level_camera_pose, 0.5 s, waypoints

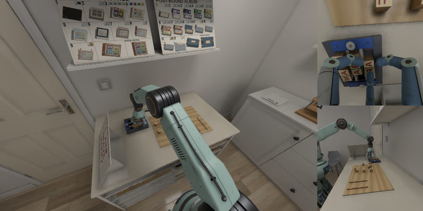R -147 667 558, -1 100 -1, -23 -1 -97, 33, tips 0 -24 132, 21 12 132, -21 12 132. Base. Camera 722, 0 65 76, 100 0 0
R463667389499600499477499403033t500500500i500500500m500500500 B500500500

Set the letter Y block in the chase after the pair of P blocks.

R481663385499600499407499464033
